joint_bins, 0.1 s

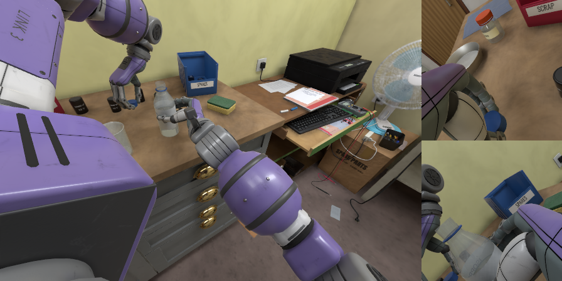R joints 86 -21 -75 75 -164 24 -72, 384 446 84, -33 92 -21, 93 36 11, 49, tips 14 10 124, 20 75 126, 5 74 126, -12 71 122. L joints -2 129 -11 62 132 -103 158, 337 598 68, 0 0 -100, 99 12 0, 24, tips 15 -26 124, 21 -66 125, 4 -65 125, -12 -60 122. Torso joints 342. Camera 170 60 331, 54 54 -65, 71 -71 0

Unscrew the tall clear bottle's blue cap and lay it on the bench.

128 128 128 128 128 128 128 129 128 125 128 128 130 128 128 130 128 128 130 128 125 125 130 131 126 133 130 26 128 128 128 128 128 128 128 128 128 128 128 128 128
